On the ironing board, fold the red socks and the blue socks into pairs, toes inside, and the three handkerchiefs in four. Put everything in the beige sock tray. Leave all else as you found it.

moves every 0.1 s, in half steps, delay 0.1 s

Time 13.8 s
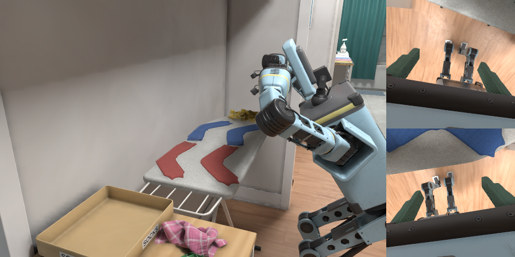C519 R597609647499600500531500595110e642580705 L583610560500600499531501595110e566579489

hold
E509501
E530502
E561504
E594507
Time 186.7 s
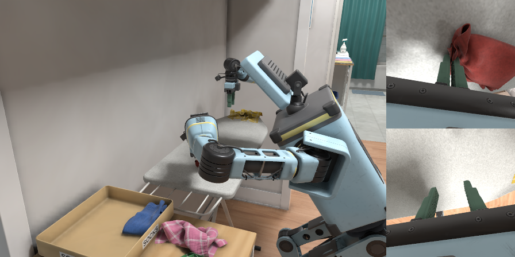C519 R551615662500600500539500592049e620592679 L513652542512598513567482572005e517603459

L506488504500500500500
L510476511500498500500
L516460518500496500500
L520444521500494500500
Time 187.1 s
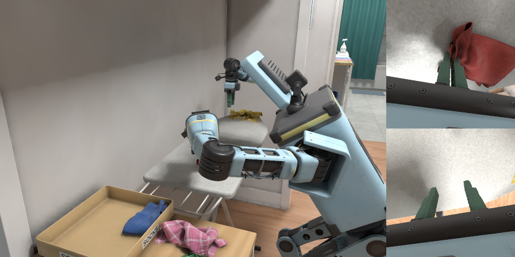C519 R551615662500600500539500592049e620592679 L515648544512598513566483573004e517602460

L522428522502492499500
L525416525503490497500e506456523
L528410527505490496500e510450522
L528412527507488496500e511454520
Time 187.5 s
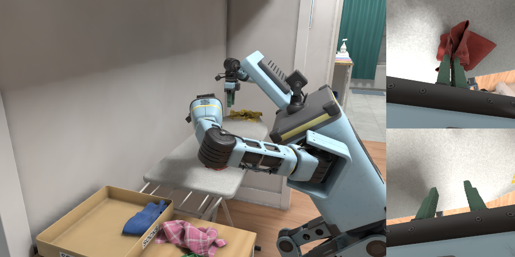C519 R551615662500600500539500592049e620592679 L519634548512598515562481576004e517594464

L524422521507488496500e510462518
L518434517505492496500e509470514
L513452513503494497500e506480511
L507466508503494497500e504486507
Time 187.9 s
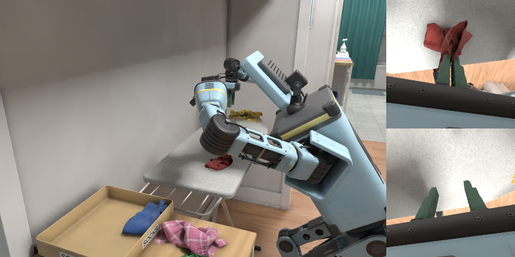C519 R551614662500600500539500592049e619592679 L525615553513597520555476580004e520586468

L504484505e503492503
hold
L500500500
hold
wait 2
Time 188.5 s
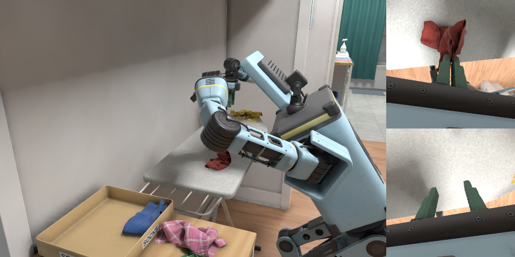C519 R551615662500600500539500592049e619592679 L526612554514597522553474581004e520583469

hold
L500498500
R500492500e494506502 L502492499e493508504
R502478499e492498503 L502478499e489512512
R500464500e496478499 L500466500e489506516
R500452500501500502500e499460496 L500454500e493494517
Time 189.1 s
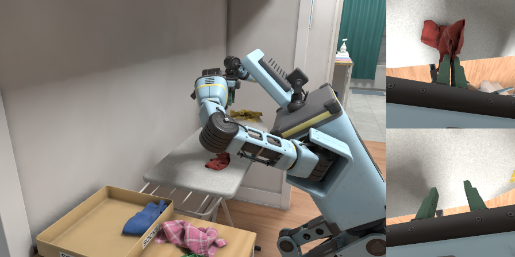C519 R551611662500600500539500592049e619592679 L526609554514597522553474581004e519585471

R500446500e501454496 L502448499e498484518
R502452499e501456496 L500452500e499480515
R500458500e501458496 L500456500501500502500e499476511
R500462500e501458496 L500460500e501476508
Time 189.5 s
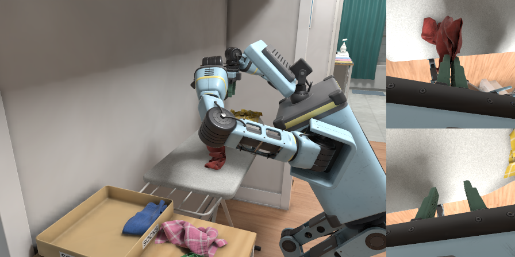C519 R552600662499600500539500592049e618583678 L526597554513597522553475581004e518582474

R500462500e501460496 L500462500e501476508
R500460500e501460496 L500462500e503474508
R500462500e501462496 L500462500e503474508
R500468500e501468497 L500468500e503478508
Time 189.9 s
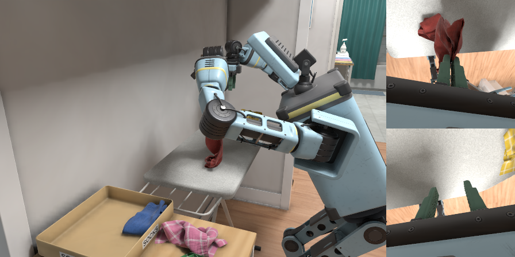C519 R551591662499600501539500592049e619574677 L526588554513597522553475581004e518576476

R500468500e501468497 L500468500e503478508
R500466500e501466497 L500466500e503478508
R500470500e501466497 L500470500e503480508
R498480501e501468497 L498478501499500498500e503486508
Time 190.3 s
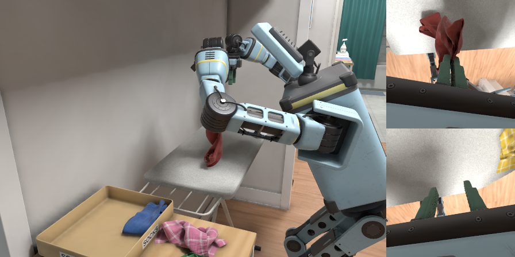C519 R552583662499600500539500592049e619566677 L526581554513597522553475581004e519571478

R496494501499500498500e499484498 L496494501e501502508
R498502501 Le499508509
R500502500
hold
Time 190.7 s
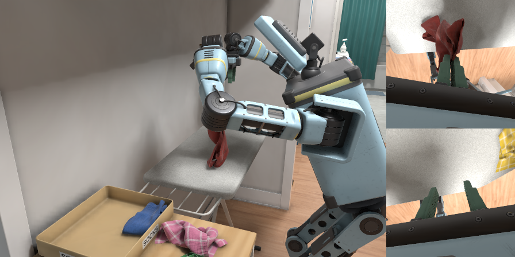C519 R551582662500600500539500592049e619562676 L525580554514597521553475581004e519571479

L502498499
hold
hold
hold
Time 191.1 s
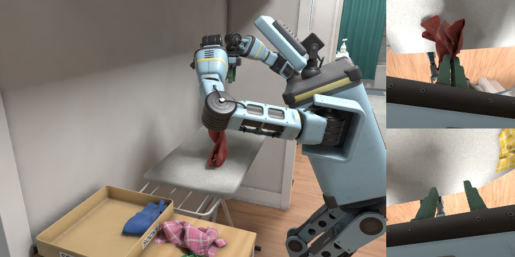C519 R551582662500600500539500592049e619562676 L526580554514597521553475581004e519571479

hold
hold
hold
hold
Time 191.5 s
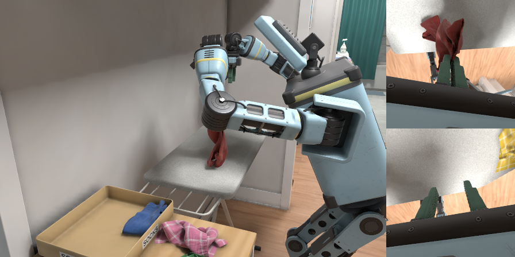C519 R551582662500600500539500592049e619562676 L526580554514597521553475581004e519571479

hold
hold
L497488497502498499500
L494476494504498501500e504480486
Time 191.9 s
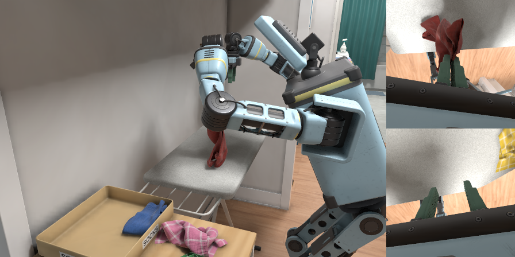C519 R551582662500600500539500592049e619562676 L526580554514597521553475581004e519570479

L490468491507498502500e508466472
Re500500500 L489460487509496501500e511458469
L485448480509494503500e516452459
L479442475512494504500e521444455
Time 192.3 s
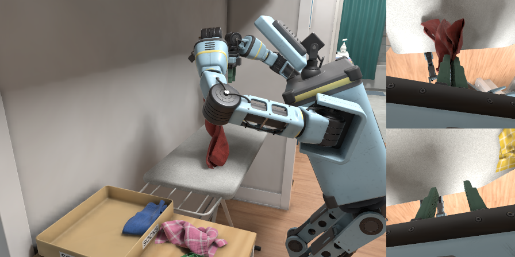C519 R551582662500600500539500592049e619562676 L523572552512596527551471581004e521564475

L477432470514494504500e525446449
L475432462514494504500e523460454
L473432458516494505500e518474460
L472436455516494505500
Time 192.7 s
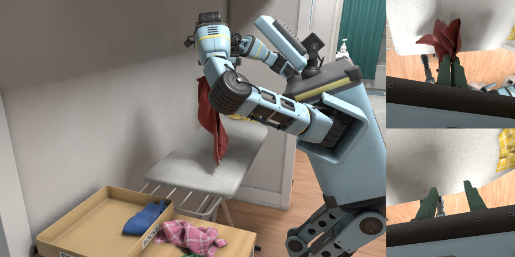C519 R551582662500600500539500592049e619562676 L518557544507592537549464580004e526553465

L474444454515496506500
L477452457512498504500
L481460462511498503500
L485470467509498503500
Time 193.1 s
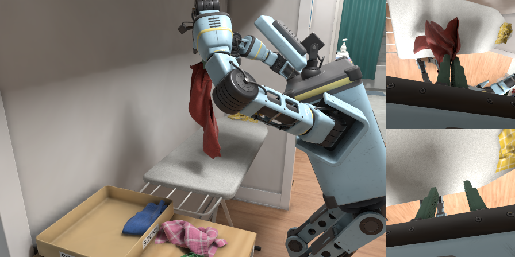C519 R551582662500600500539500592049e619562676 L512545534503588547548457577004e528551457

L487478473508500504500
L489484480505500503500
L494492489
hold
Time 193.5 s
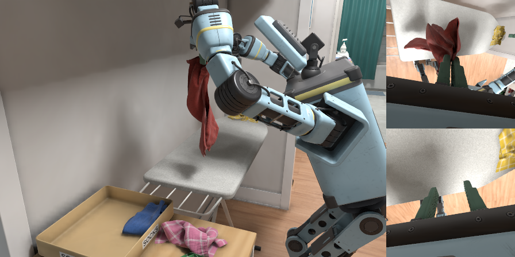C519 R551582662500600500539500592049e619562676 L510541529501586552549454574004e530551454

hold
hold
hold
hold
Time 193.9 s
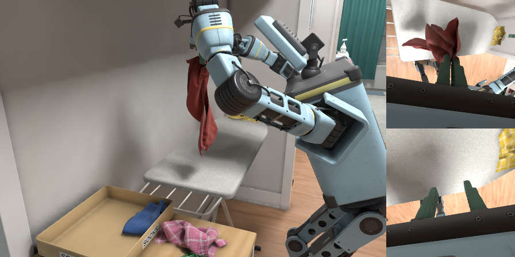C519 R551582662500600500539500592049e619562676 L510541529501586552549454575004e530551453

hold
hold
hold
hold
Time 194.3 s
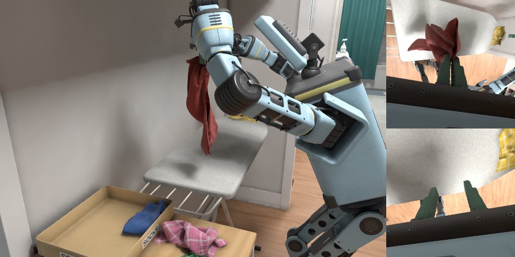C519 R551582662500600500539500592049e619562676 L510541529501586552549454575004e530551453

hold
hold
hold
hold
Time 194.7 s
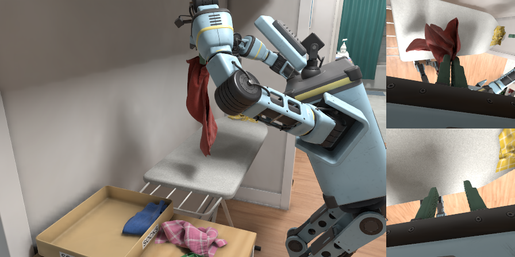C519 R551582662500600500539500592049e619562676 L510541529501586552549454575004e530551453

hold
hold
hold
hold
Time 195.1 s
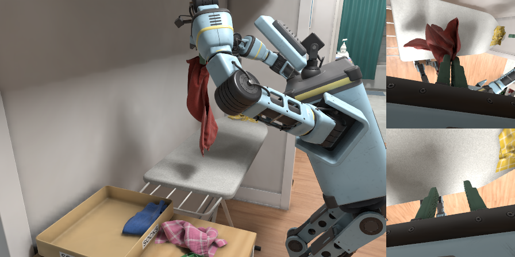C519 R551582662500600500539500592049e619562676 L510541529501586552549454575004e530551453

hold
hold
hold
hold
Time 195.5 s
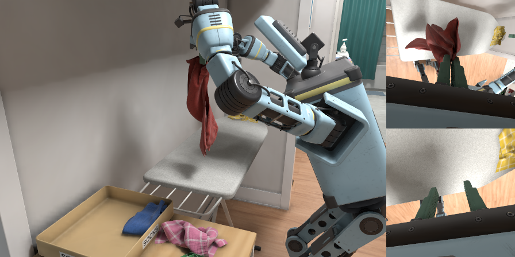C519 R551582662500600500539500592049e619562676 L510541529501586552549454575004e530551453

hold
hold
hold
L503500509501496497500
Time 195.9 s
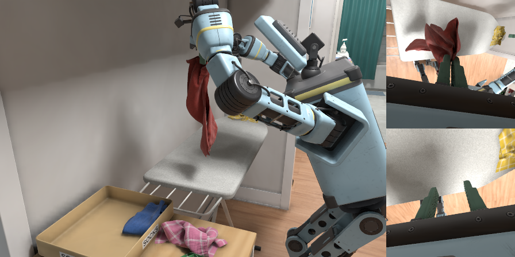C519 R551582662500600500539500592049e619562676 L510541529501586552549454575004e530551453

L508502516500492494500
L510504522500492494500
L508504525502490493500
L510506528501488491500
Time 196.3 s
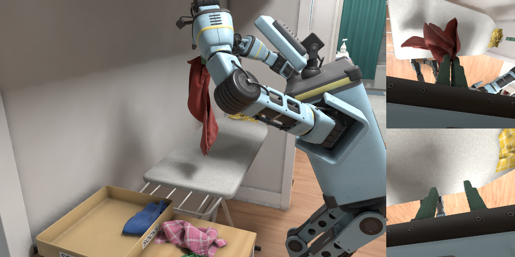C519 R551582662500600500539500592049e619562676 L511541532502586552544453577004e529550455

L513506532501488491500
L515506537501486489500
L516508541500482487500
L520510546500480487500e500488519
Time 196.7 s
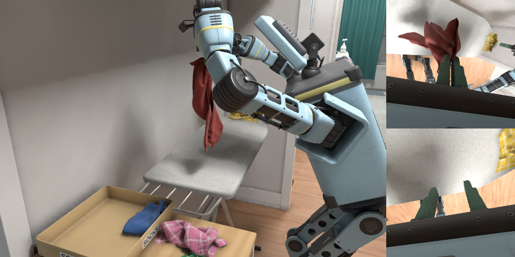C519 R551582662500600500539500592049e619562676 L514542539502585552533450580004e529550458

L522510552502480487500
L524510558503478484500
L525512561502474482500
L529514566500472481500
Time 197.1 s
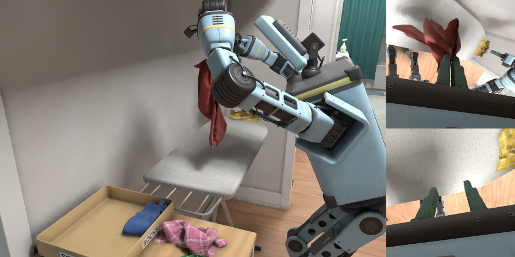C519 R551582662500600500539500592049e619562676 L519545552503584553511447584004e528548464

L530514570499472479500
L531516574501470478500e503484541
L531518574501470478500
L535516573501472478500
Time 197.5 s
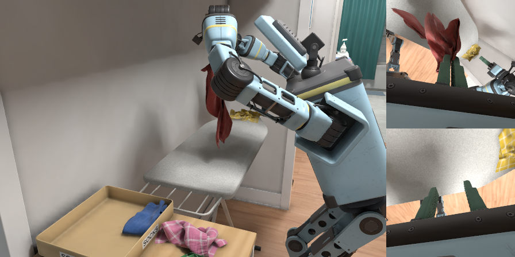C519 R551582662500600500539500592049e619562676 L526549568504584554484447583004e528545473

L534516571502476480500
L534518571500480481500
L534518569499482479500
L532516565500482481500
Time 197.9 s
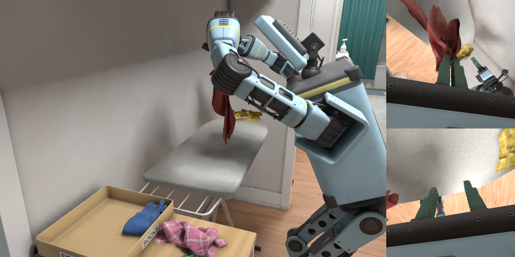C519 R551582662500600500539500592049e619562676 L533553584508583555462452579004e529544485

L530516559501482483500e511494545
L529516556501484483500e511494540
L527514550501486485500
L524512547500486487500
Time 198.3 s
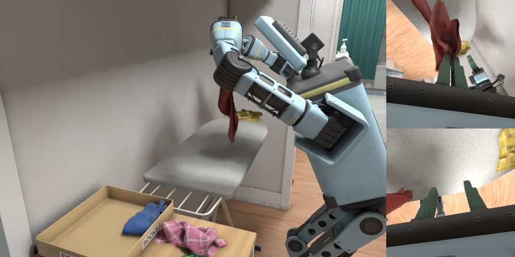C519 R551582662500600500539500592049e619562676 L540556597511582556446458573004e531543495

L522512541500488487500
L520510535501490489500
L516510530501492491500
L513508525499492492500
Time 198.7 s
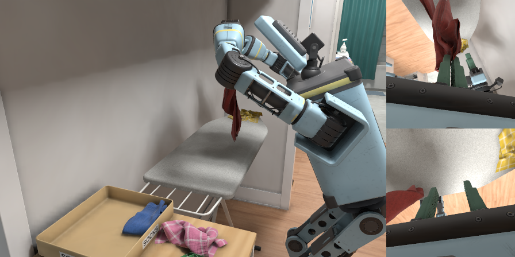C519 R551582662500600500539500592049e619562676 L545559606514581557436464568004e533543503

L512506523500492494500
L513506521500494494500
L510504518500496494500
hold
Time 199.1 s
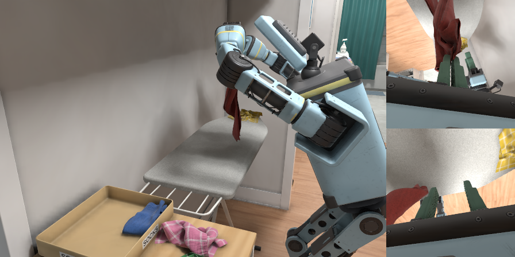C519 R551582662500600500539500592049e619562676 L548560611515581557431467565004e534544507

L501500502500498500500
hold
hold
hold
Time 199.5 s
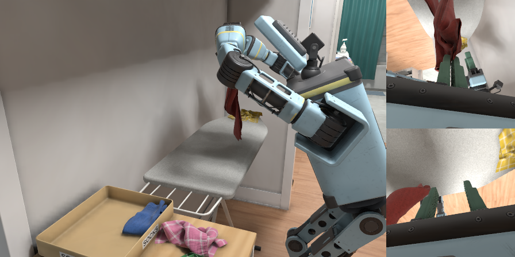C519 R551582662500600500539500592049e619562676 L548560612515581557430468564004e535544509

hold
L500500500
hold
hold
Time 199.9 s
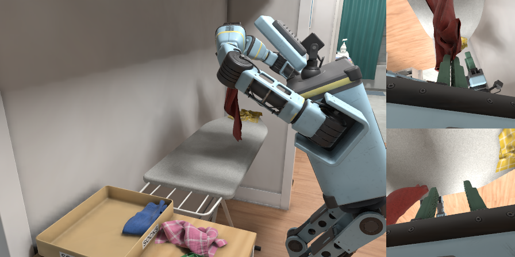C519 R551582662500600500539500592049e619562676 L548560612515581557430468564004e535544508

hold
hold
hold
L496502495
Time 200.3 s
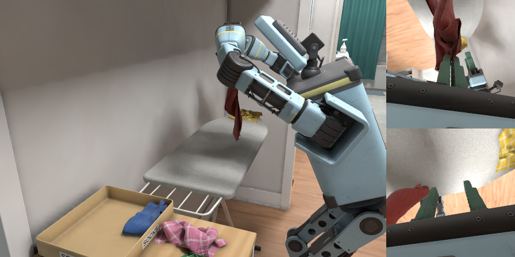C519 R551582662500600500539500592049e619562676 L548560612515581557430468564004e535544508

L492504488497500499500
L489506485
L489508485498502501500
L488508483e493500485
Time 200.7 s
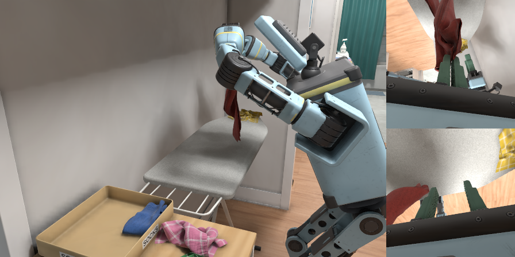C519 R551582662500600500539500592049e619562676 L546561609515581556430468564004e534544507

L486508484498502501500e494500483
L485508482
L485512482497500499500
L483510480497502499500
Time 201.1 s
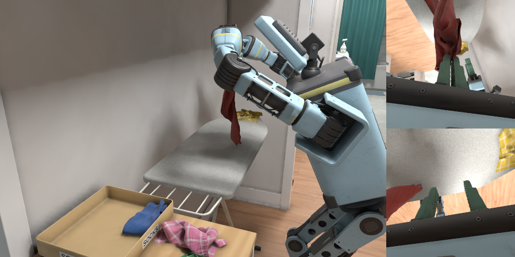C519 R551582662500600500539500592049e619562676 L544563606516582555431469566004e532545503

L482512479496502499500
L482514477496502501500
L481518475496502501500
L478520473496502501500
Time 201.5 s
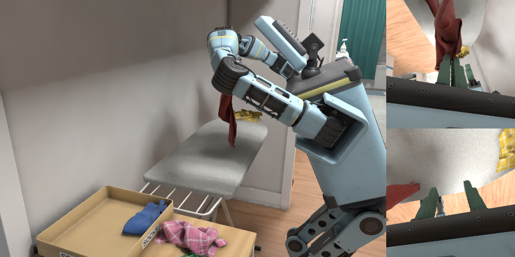C519 R551582662500600500539500592049e619562676 L539566600516583553433470568004e530547500

L477520474496504501500
L474524473496504501500
L471528472497504503500
L470530472497506505500
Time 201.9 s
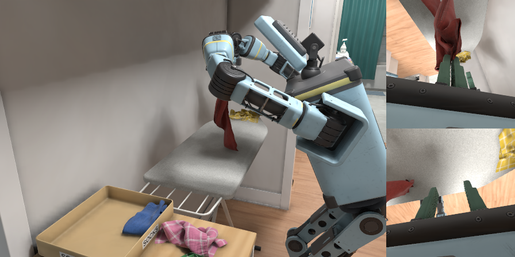C519 R551582662500600500539500592049e619562676 L534571594517585550435471570004e527550495

L468532473497506505500
L467538471497506503500e490514476
L465540470496506506500
L466542467496506506500
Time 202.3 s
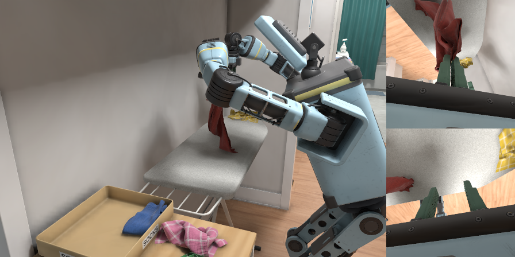C519 R551582662500600500539500592049e619562676 L527579588516586548439470574004e524555489

L468546467496508506500
L467546465496510506500
L468546462496510508500
L470546460496512508500
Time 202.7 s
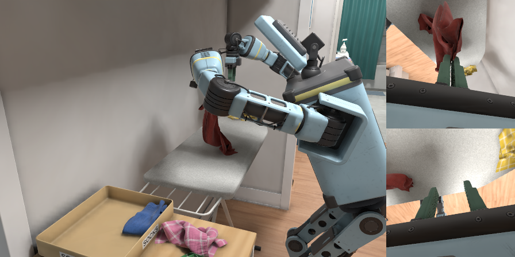C519 R551582662500600500539500592049e619562676 L519589580515588544446470578004e522560483

L469548458496512508500
L469550458494514508500
L475546462494514508500
L486528477
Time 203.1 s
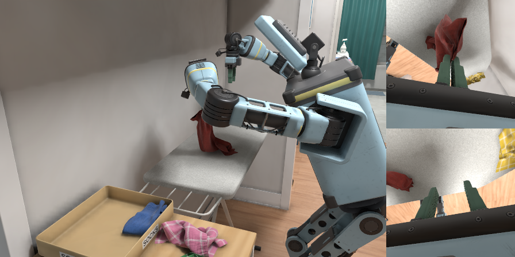C519 R551582662500600500539500592049e619562676 L513600571514591540456469584004e520566476

L495510491
hold
hold
hold
hold
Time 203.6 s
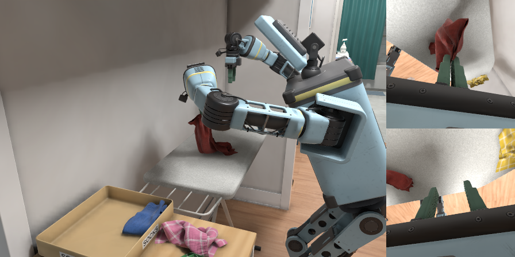C519 R551582662500600500539500592049e619562676 L511603569513591539458470585004e520568474

L490520482499506504500e501504483
L482540464496512508500e501514470
L483548455496514508500e501522464
L489548455496514508500e502524461
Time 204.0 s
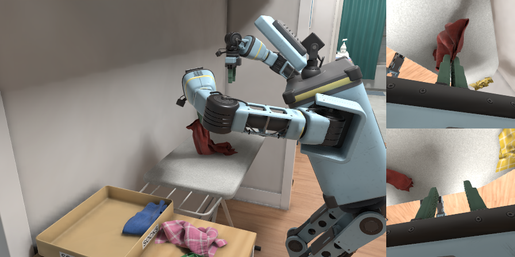C519 R551582662500600500539500592049e619562676 L509608564512592537464469588004e520570471

L495550455496514508500e502524463
L500546456496514508500e506518460
L502544455496514506500
L504544454496512506500
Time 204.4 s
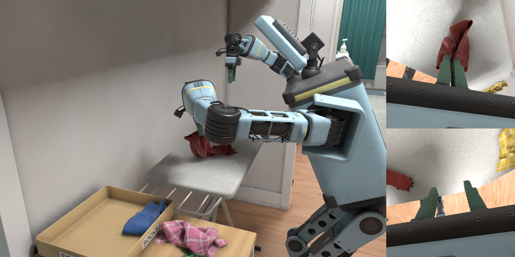C519 R551582662500600500539500592049e619562676 L508619554511594534475470592004e521575462

L505542458496512506500
L506540462496512506500
L505538465497510503500
L503536465497508503500
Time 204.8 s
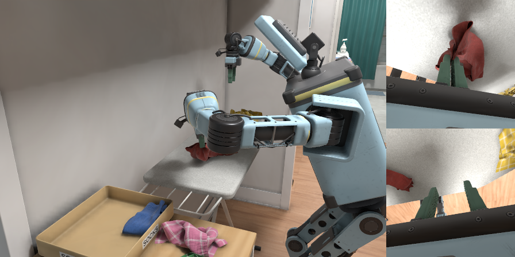C519 R551582662500600500539500592049e619562676 L509628545510595530485471595004e522579454

L504534469497508503500
L503530472497506503500
L504530473497506503500
L504528475497506503500
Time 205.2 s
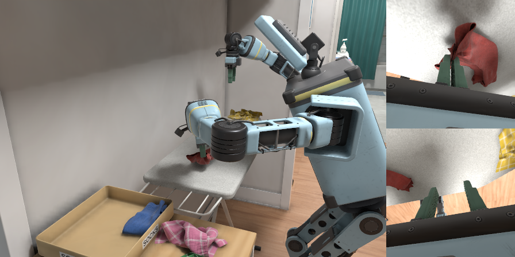C519 R551582662500600500539500592049e619562676 L510635538509596528490473596004e524583449

L505526477497504503500
L506522479496504501500
L504520480498504501500e507500483
L504518482499504503500
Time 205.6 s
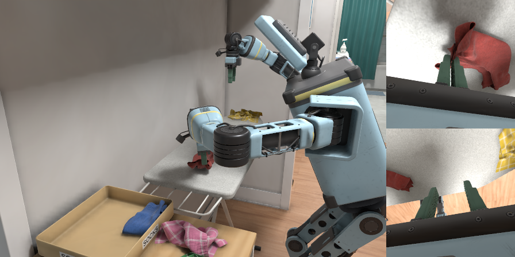C519 R551582662500600500539500592049e619562676 L512641533508596525494475597004e526585445

L505518484499504503500
L504516486498504501500
L504516486498504501500
L504514486
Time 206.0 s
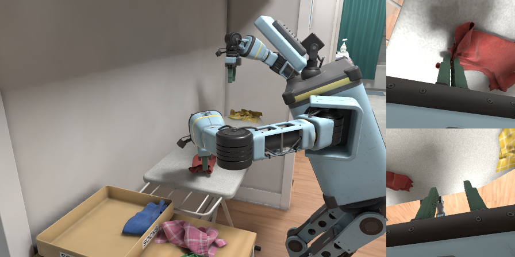C519 R551582662500600500539500592049e619562676 L512645530508597524497476597004e527585442

L504514488499502503500
L503512489
L502508493498502501500
hold
